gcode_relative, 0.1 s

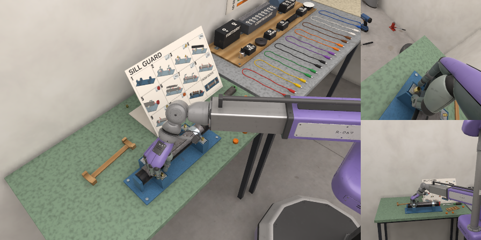R 592 484 78, 0 0 -100, -4 100 0, 7, tips 15 29 122, 15 66 123, 6 36 87, -8 31 79, -18 32 70. Base. Camera 198 811 929, 45 -48 -75, -75 -66 -2

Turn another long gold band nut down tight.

G91 G1 X0.0 Y0.0 Z0.0 A-0.1 B-0.1 C1.5 S6.4
